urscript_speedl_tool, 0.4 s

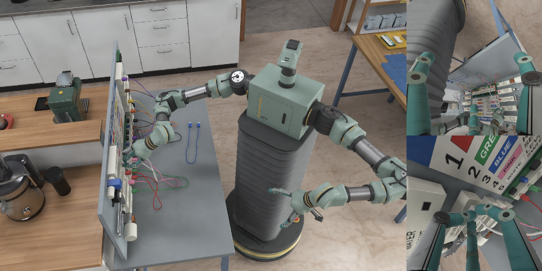R -387 1176 915, -78 61 -11, 61 79 8, 6, tips 0 -5 140, 14 2 145, -14 2 145. L 286 1206 693, -41 85 34, -22 27 -94, 142, tips 0 82 147, 71 -41 147, -71 -41 147. Base. Camera 1491, -3 74 67, 100 4 0

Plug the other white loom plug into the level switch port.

speedl(in_tool([0.000, 0.000, -0.002, 0.00, 0.00, 0.00]), a=5) # right
rq_move(206) # right
set_thumb([0.000, -0.015, 0.010]) # right
set_index([0.032, 0.021, 0.012]) # right
set_middle([-0.032, 0.021, 0.012]) # right
speedl(in_tool([0.000, 0.000, 0.000, 0.00, 0.00, 0.00]), a=5) # left
rq_move(0) # left
set_thumb([0.000, 0.000, 0.000]) # left
set_index([0.000, 0.000, 0.000]) # left
set_middle([0.000, 0.000, 0.000]) # left
set_base([-0.001, 0.000, 0.000])
